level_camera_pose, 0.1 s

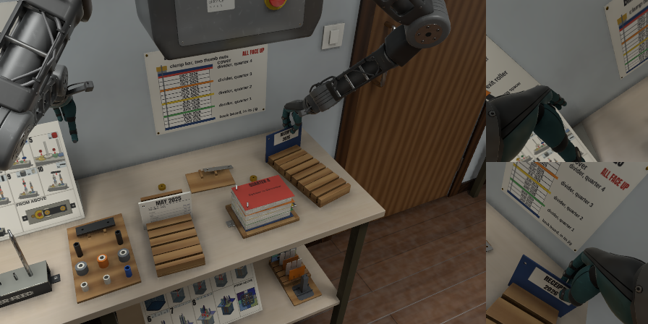R 166 802 1226, -7 99 11, -55 -13 83, 10, tips 15 34 124, 23 59 126, 6 60 125, -10 40 66. L -463 620 955, 0 100 0, 39 0 -92, 96, tips 15 12 123, 21 -106 124, 4 -106 125, -13 -107 122. Base. Camera 915, 0 61 79, 100 0 0
R542701556493599511445487583010t500500500i500500500m500500500r500500500 L384655489500600500539500408096t500500500i500500500m500500500r500500500 B500500500

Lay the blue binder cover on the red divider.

R542701556493599511445487583003t500506500i500494500m500495500
